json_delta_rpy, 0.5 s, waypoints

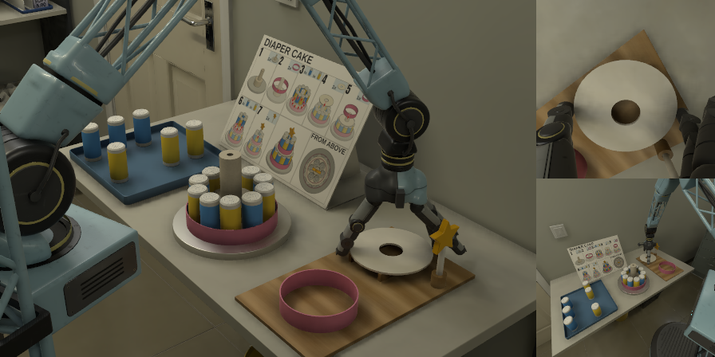R 637 -320 38, 0 -1 -100, 56 -83 1, 152, tips 0 -93 176, 30 122 159, 0 91 178, -30 124 157. Base. Camera -499 -827 839, 72 51 -47, 57 -82 0

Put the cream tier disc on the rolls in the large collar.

{"arm": {"position": {"x": 0.1, "y": 0.0, "z": 0.0}, "rotation": {"roll": -0.3, "pitch": 0.2, "yaw": -0.2}, "grip": 0.91, "thumb": {"thumb_x": 0.0, "thumb_y": 14.6, "thumb_z": 4.7}, "index": {"index_x": 0.0, "index_y": -7.1, "index_z": 4.9}, "middle": {"middle_x": 0.0, "middle_y": -23.5, "middle_z": 6.0}, "ring": {"ring_x": 0.0, "ring_y": -7.0, "ring_z": 6.0}}}
